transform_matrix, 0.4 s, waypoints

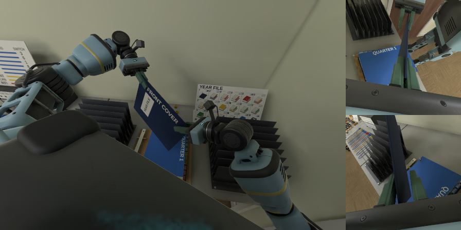R 386 172 303, 10 88 -47, 96 -21 -17, 26. L 442 365 401, -27 -76 -59, -96 21 17, 3. Base. Head 30 45. Camera 103 41 681, 61 35 -71, 50 -87 0
right matrix: 0.247 0.964 0.102 0.386 0.438 -0.205 0.875 0.172 0.864 -0.171 -0.473 0.303; gripper: 0.026
left matrix: 0.004 -0.962 -0.273 0.442 -0.619 0.212 -0.757 0.365 0.786 0.172 -0.594 0.401; gripper: 0.003
base: 0.000 0.000 0.000
head: 0.524 0.787

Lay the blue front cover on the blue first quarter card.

right matrix: 0.245 0.964 0.105 0.386 0.437 -0.206 0.876 0.172 0.866 -0.169 -0.471 0.304; gripper: 0.000
left matrix: 0.006 -0.962 -0.274 0.442 -0.616 0.212 -0.759 0.365 0.788 0.173 -0.591 0.401; gripper: 0.000
